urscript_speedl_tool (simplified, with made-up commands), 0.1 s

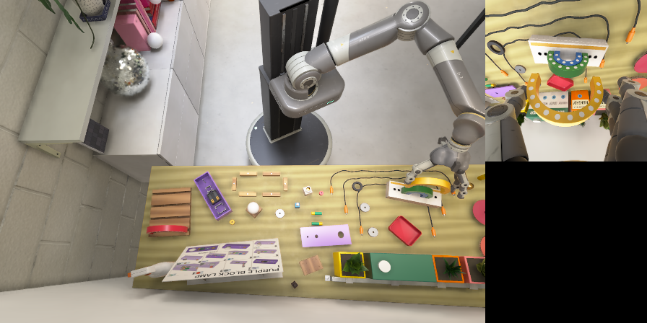R 597 1059 266, -12 87 -48, 97 0 -23, 130, tips 0 -80 177, 30 101 174, 0 74 179, -30 94 176. Base. Camera 1230, -11 93 34, 99 12 0

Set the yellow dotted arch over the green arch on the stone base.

speedl(in_tool([0.013, 0.006, 0.018, 0.00, 0.00, 0.00]), a=5)
rq_move(62)
set_thumb([0.000, 0.000, 0.000])
set_index([0.000, 0.000, 0.000])
set_middle([0.000, 0.000, 0.000])
set_ring([0.000, 0.000, 0.000])
set_base([0.000, 0.000, 0.00])
